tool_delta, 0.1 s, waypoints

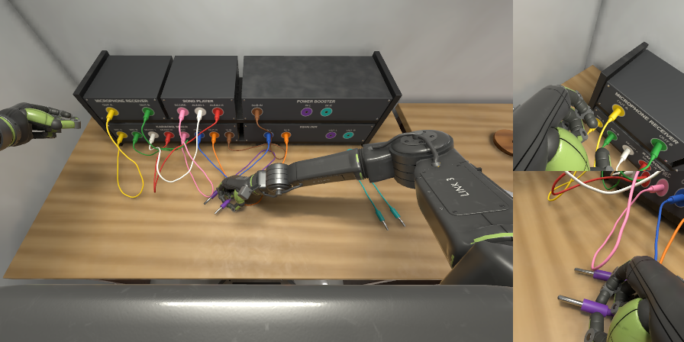R -96 643 270, -37 85 -37, -70 0 71, 2, tips 18 34 106, 18 57 108, 6 43 67, -10 40 59, -21 40 54. L -422 372 373, 52 65 54, 81 -17 -57, 15, tips 17 -26 107, 17 -68 108, 6 -44 74, -10 -40 66, -21 -39 59. Base. Head 0 58. Camera 639, 0 85 52, 100 0 0

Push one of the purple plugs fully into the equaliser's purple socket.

R499498501501500500498t503521487i505480486m500501499r499502499l500500499 L500500500501500500501t500501500i500500500m500500499r500501500l500500500 B500500499 E502497
